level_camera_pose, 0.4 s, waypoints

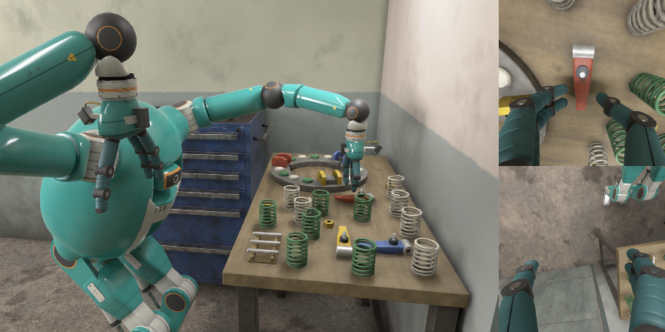R -205 218 571, 0 100 0, 29 0 96, 126, tips 0 -75 146, 12 74 147, -12 74 147. L 321 422 1086, 0 100 1, -6 1 -100, 42, tips 0 30 145, 12 -29 147, -12 -29 147. Base. Camera 1287, -1 31 95, 100 2 0
R449554393500600500529500596126t500500500i500500500m500500500 L580605522500600501494501400042t500500500i500500500m500500500 B500500500

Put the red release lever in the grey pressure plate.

L581609522499600501493501400035t500498500i500502500m500502500
